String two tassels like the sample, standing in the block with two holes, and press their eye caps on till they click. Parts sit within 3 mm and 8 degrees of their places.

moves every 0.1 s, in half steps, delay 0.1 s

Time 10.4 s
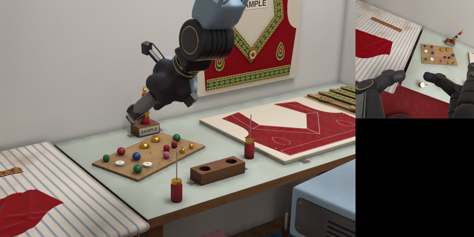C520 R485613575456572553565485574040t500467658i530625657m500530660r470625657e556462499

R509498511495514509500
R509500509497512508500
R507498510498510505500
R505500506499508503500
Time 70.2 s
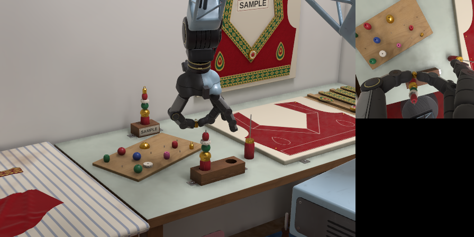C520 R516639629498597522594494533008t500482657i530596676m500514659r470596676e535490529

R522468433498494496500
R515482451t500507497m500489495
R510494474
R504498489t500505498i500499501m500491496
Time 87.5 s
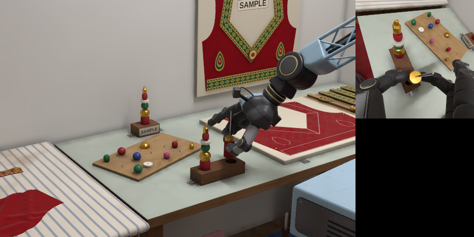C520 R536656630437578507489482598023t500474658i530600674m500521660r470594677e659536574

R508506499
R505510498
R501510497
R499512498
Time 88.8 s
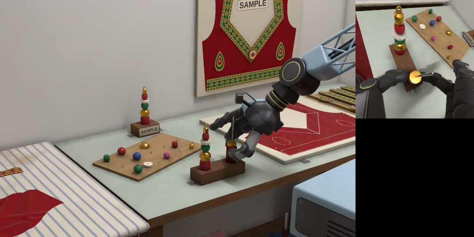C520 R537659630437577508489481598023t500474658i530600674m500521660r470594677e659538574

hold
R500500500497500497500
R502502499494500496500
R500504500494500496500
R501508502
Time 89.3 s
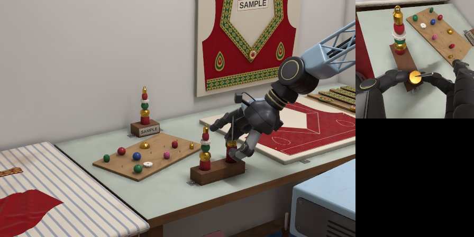C520 R537660630438579505489485598023t500474658i530600674m500521660r470594677e658538575

R500510500
R500498500
hold
hold
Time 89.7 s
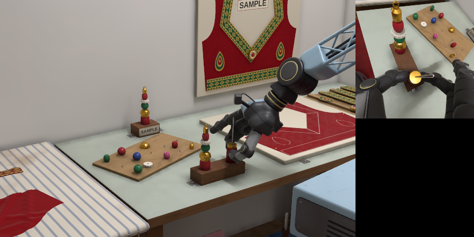C520 R537660630439579505489485598024t500474658i530600674m500521660r470594677e658538575

hold
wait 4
R499500498
R499502498
R499504498
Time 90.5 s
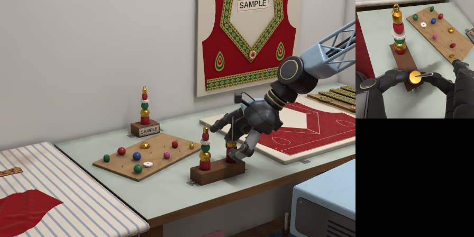C520 R537660630439579505489485598023t500474658i530600674m500521660r470594677e658538575

R499508498
R500510500
R500510500
R500510500
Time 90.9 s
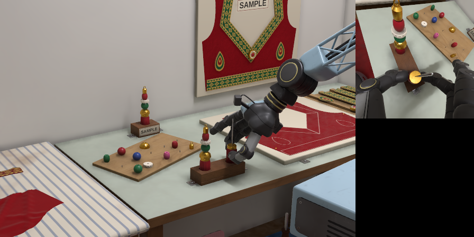C520 R537662630439579505489485598023t500474658i530600674m500521660r470594677e657539575

R499510498
R500510500
R500508500
R500508500
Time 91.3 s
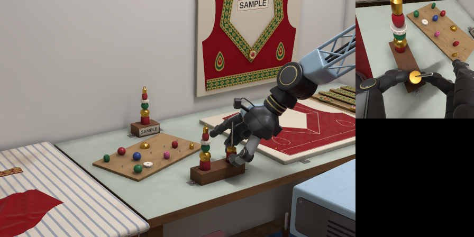C520 R537664630439579505489485598023t500474658i530600674m500521660r470594677e657541576

R499508498
R500506500
R500504500
hold
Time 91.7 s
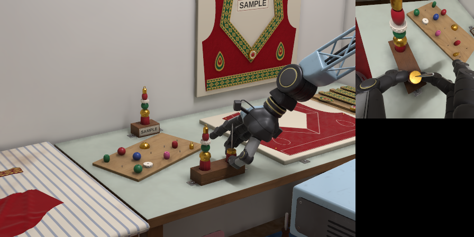C520 R537665630439579505489485598023t500474658i530600674m500521660r470594677e657541576

R500500500
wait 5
Rt500505498m500492497
R500498500t500502499m500496499
Rt500499500m500499500
Rm500501500
Rt500499500
Rt500499500m500501500
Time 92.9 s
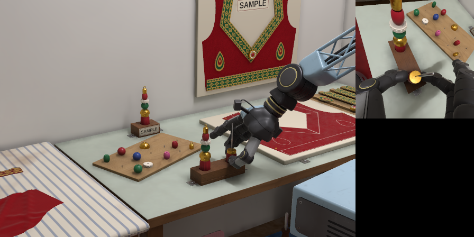C520 R537665630439579505489485598027t500473658i530600674m500523660r470594677e657541576

Rt500498500m500502500
Rt500496499m500503499
Rt500497500m500503499
Rt500501500i500507496m500501500r500509496
R498482501t500500501i500514491m500502500r500517491
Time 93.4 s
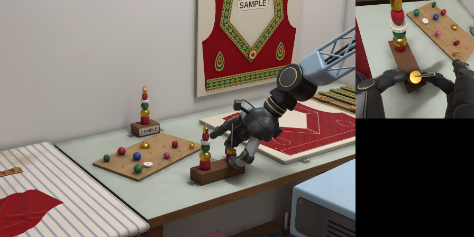C520 R537665630439579505489485598032t500470657i530600674m500525660r470594677e657541576

R496456502i500518488r500521487
R488428508i500516488r500519487
R474408516r500513490
R450416531497508497500i500506495r500510492
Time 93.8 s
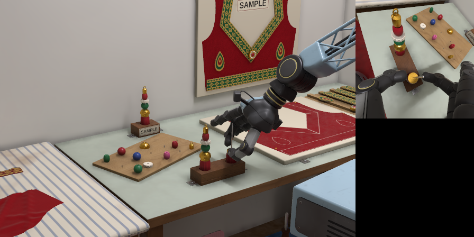C520 R536657630439579505489485598033t500470658i530618663m500527660r470614665e657535574

R428438544495518494500e405434512
R410470554495528489500e376444521
R407496557493532485500i500504497e367466525
R411514555493534485500r500501499e365488526
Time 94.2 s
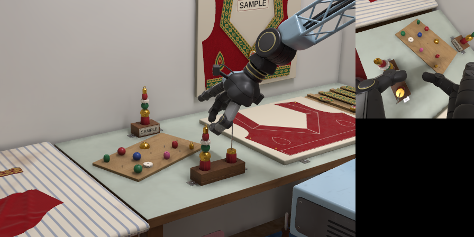C520 R520643641444582511503489599034t500470658i530623659m500527660r470624658e633522578

R413526555495536485500e366502523
R416532551497536484500e371516521
R418536548497534484500e377530520
R423542548495534485500e372534514
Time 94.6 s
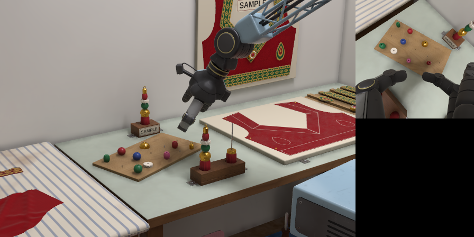C520 R504648651455588518523493597034t500470658i530623658m500527660r470624657e613524581

R424544550495534485500e363538507
R421546549495532485500e360550502
R420546551498530486500e365564497
R424546550499526487500
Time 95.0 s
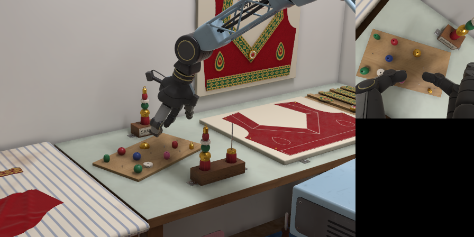C520 R486658662471593522547494588034t500470658i530623658m500527660r470624657e580538584

R440538538500516491500
R460526527500508496500
R481514517
R493508508
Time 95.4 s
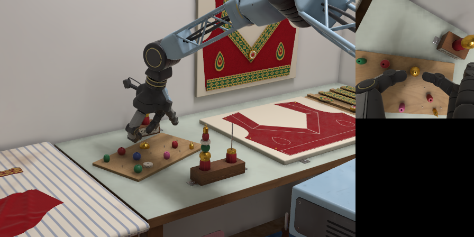C520 R475664670478595523556493583034t500470658i530623658m500527660r470624657e566550583

hold
R500500500
hold
hold
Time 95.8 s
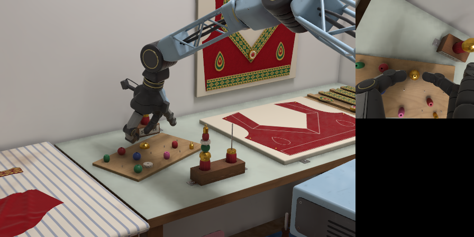C520 R474665670479595524556492583034t500470658i530623658m500527660r470624657e566550583

hold
R509514500
R515528500
R515538500
R509532500
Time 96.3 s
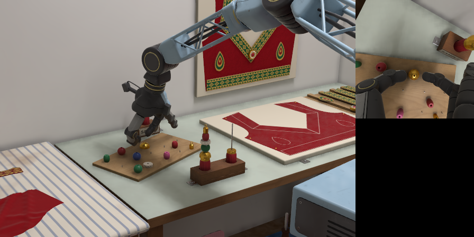C520 R476668670479595524556492583034t500470658i530623658m500527660r470624657e567552583

R504520498
R500506500
hold
Rt500502499m500499500
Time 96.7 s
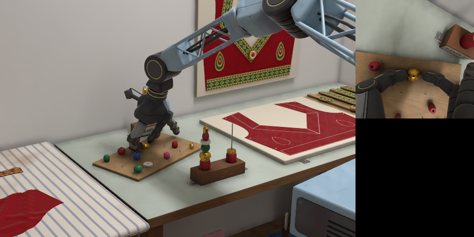C520 R477672670478595524556492583034t500470658i530623658m500527660r470624657e566553583

Rt500505499m500495500
Rt500505500
Rm500495500
Rt500503500m500495500
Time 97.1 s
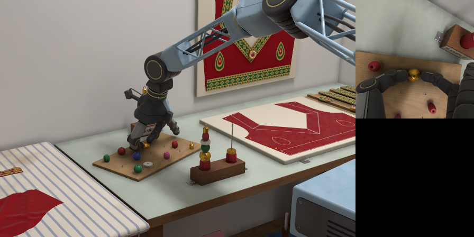C520 R477672670478595524556492583026t500474658i530623658m500523660r470624657e566553583

Rt500503500m500495500
Rt500503500m500495500
Rt500500499i500501499m500498499r500499501
Rt500501498i500498501m500495497r500495504
Rt500503497i500494505m500493496r500493506
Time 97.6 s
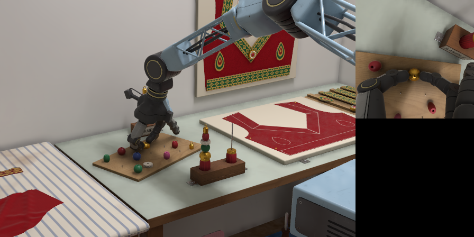C520 R477672670479595524556492583022t500475658i530622659m500520660r470623658e566553583

Ri500491507r500492506
R500496500t500506498i500493506m500492497r500492506
R502490499i500495504r500492506
R512474492i500497502r500492505e518472501
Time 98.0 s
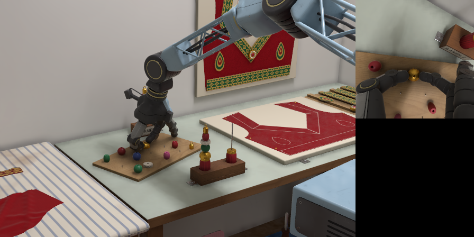C520 R477671670479595524556492583022t500475658i530611668m500520660r470614665e566553583

R526460484r500492505e533450500
R544448471m500491496r500492505e549424498
R562442461500500500500i500498501r500492505e556406492
R572440455i500497501r500492505e564400486
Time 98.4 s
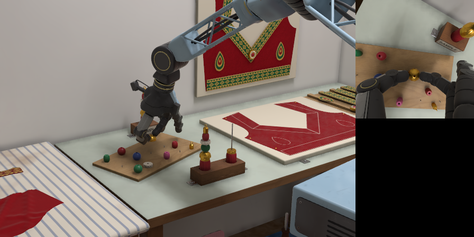C520 R483663666478595524556492583022t500475658i530609670m500520660r470606670e572543583

R574442451i500497502r500491504e564406482
R574444451i500495503e562410477
R574446451i500494503r500495502e562416472
R576448450499500498500i500497501e561420470
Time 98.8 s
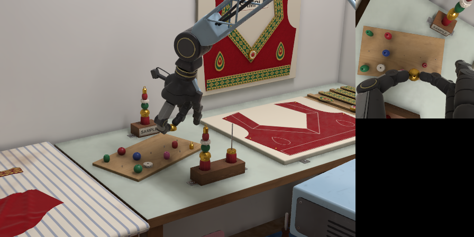C520 R499651656478594525556491583022t500475658i530604672m500520660r470596675e585522579

R578450449i500498501
R578452449i500497501
R580458449
R578464449e560442462
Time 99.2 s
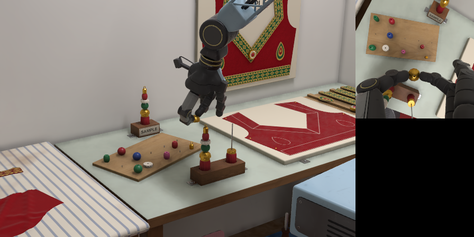C520 R515641645479594526556490582022t500475658i530600674m500520660r470595676e597504571

R573472452i500496502e557452466
R558482463
R539492476
R520498486
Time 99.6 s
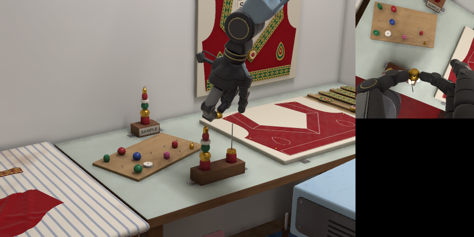C520 R529636636479594525556491583022t500475658i530595676m500520660r470595676e608493563

R510500493
R503500497
hold
hold
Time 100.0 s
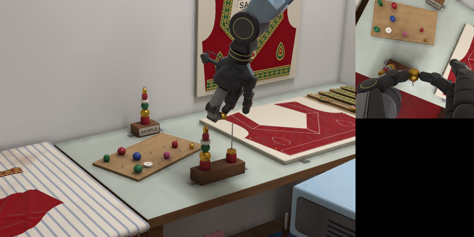C520 R531636635479595525556491583022t500475658i530595677m500520660r470595676e610491562

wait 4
R504500498
R506500495
R508498494
R510498493
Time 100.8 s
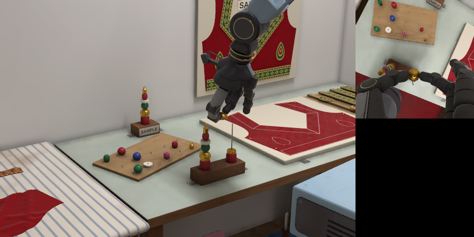C520 R532636634479595524556491583022t500475658i530595677m500520660r470595676e610491562

R511500495
R511500495
R510500493
R510500493
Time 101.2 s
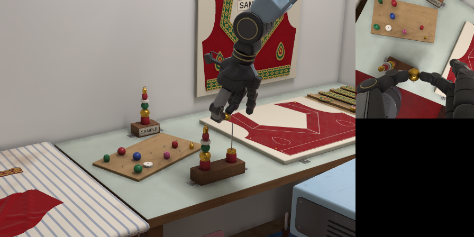C520 R534636633479595525556491583022t500475658i530595677m500520660r470595676e611490561

R510500493
R510500493
R510500493
R510502493
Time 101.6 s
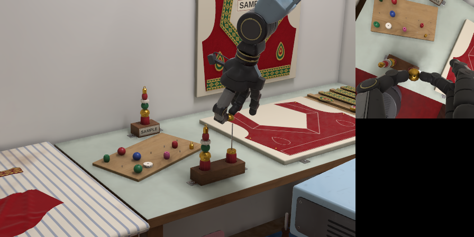C520 R536636632479595525556491583022t500475658i530595677m500520660r470595676e612489560

R508504494
R508504494
R506504495
R503506497e505504502
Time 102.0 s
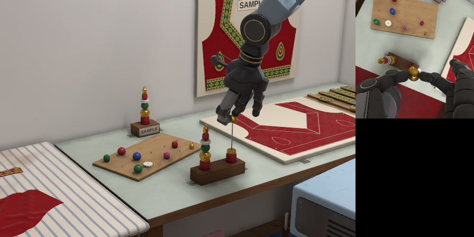C520 R538636630479595524556491583022t500475658i530595677m500520660r470595676e612488559

R500508500
R500508500
R500508500
R499508498
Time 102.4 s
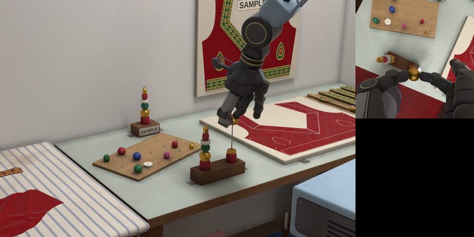C520 R538638630479595524556491583022t500475658i530595677m500520660r470595676e613489560

R500506500
hold
hold
R500500500
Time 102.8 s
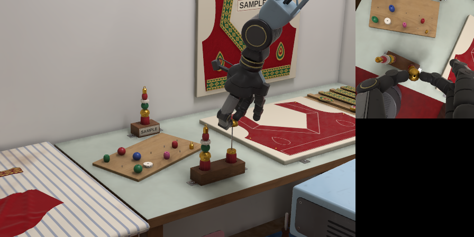C520 R538639630479595524556491583022t500475658i530595677m500520660r470595676e612490560

hold
R500508500
R500524500
R500538500
R500544500
